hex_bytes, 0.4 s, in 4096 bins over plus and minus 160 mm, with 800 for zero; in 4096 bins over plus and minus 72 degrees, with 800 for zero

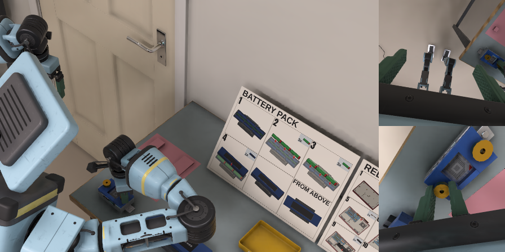R -170 1536 1149, 0 100 1, -21 -1 98, 23. L -404 1282 1349, 0 100 0, 91 0 -42, 110. Base. Camera 2437, 1 73 68, 100 -2 0

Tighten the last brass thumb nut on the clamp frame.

800800800806803B3AD64800800800800800800000800800800
